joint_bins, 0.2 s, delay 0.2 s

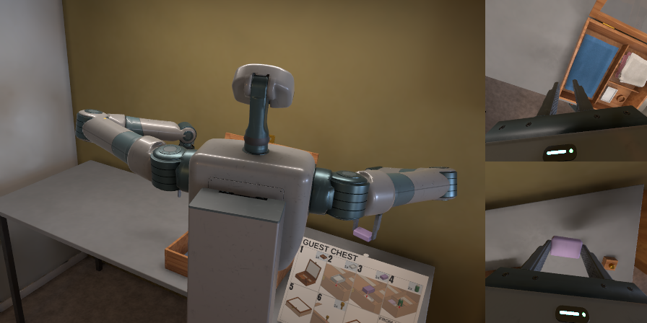R joints 81 47 -103 82 -94 69 -112, 661 -373 145, 1 -1 -100, -52 -86 0, 75. L joints 94 65 -104 121 87 -81 71, 497 353 272, 0 0 -100, 26 -97 0, 34. Torso joints 845. Base. Camera -937 -180 1064, 90 19 -39, 23 -97 6

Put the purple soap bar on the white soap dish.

126 122 129 148 120 132 176 141 128 128 128 128 128 128 128 67 128 128 128 128
